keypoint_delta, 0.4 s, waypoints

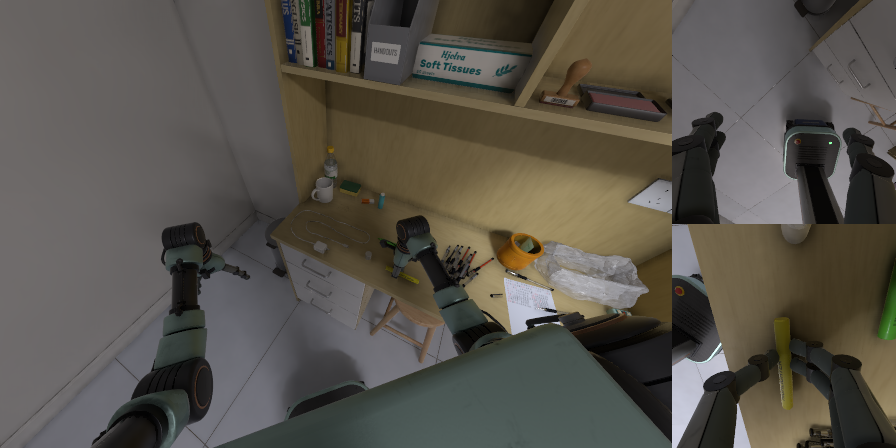R 221 726 398, 2 100 -1, 49 0 87, 10, tips 0 -13 145, 12 13 147, -12 13 147. L -366 669 326, 0 100 0, 96 0 28, 126, tips 0 75 145, 12 -74 147, -12 -74 147. Camera 1512, 0 76 65, 100 0 0

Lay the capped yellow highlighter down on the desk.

R474502523504501508495501492t500511495i500491497m500492497 L500500500500500500500500500
